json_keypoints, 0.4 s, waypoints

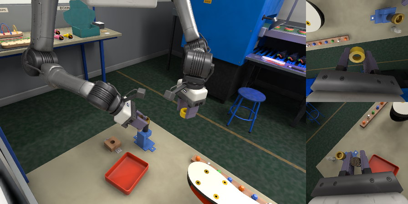R 416 -66 1000, 28 71 -65, 93 -36 0, 19. L 486 72 1063, 0 0 -100, -100 1 0, 38. Base. Camera 858 -296 1430, -71 43 -56, 47 88 8
{"right": {"points": [382.8, -150.9, 1077.4, 398.0, -58.7, 999.6, 434.3, -72.9, 999.7]}, "left": {"points": [486.1, 72.3, 1183.4, 457.0, 72.6, 1063.4, 515.2, 72.0, 1063.4]}, "base": [0.0, 0.0, 0.000]}

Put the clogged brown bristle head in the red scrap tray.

{"right": {"points": [419.3, -203.1, 998.8, 461.1, -121.1, 919.9, 488.1, -141.9, 920.0]}, "left": {"points": [486.1, 72.3, 1183.4, 459.9, 72.5, 1063.4, 512.3, 72.0, 1063.4]}, "base": [-0.1, 0.0, 0.000]}
